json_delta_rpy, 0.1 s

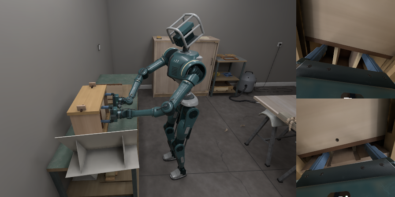R 702 -18 162, 99 -14 5, -5 1 100, 110. L 727 176 159, 99 -13 5, 5 -1 -100, 110. Base. Camera 613 1202 840, -20 -85 -49, -97 23 0

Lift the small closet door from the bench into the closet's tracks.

{"right": {"position": {"x": 0.2, "y": -1.0, "z": -0.1}}, "left": {"position": {"x": 0.4, "y": 2.1, "z": -0.1}}}
